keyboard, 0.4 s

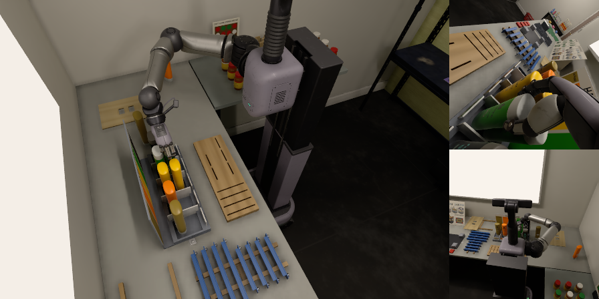R -190 804 599, 0 100 1, 38 1 -92, 44, tips 14 9 105, 21 65 105, 5 68 105, -8 37 47. Base. Camera 955, 1 80 60, 100 -1 0

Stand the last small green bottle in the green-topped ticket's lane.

> z9 thumb 0 -27 4 index 2 16 2 middle 0 16 3
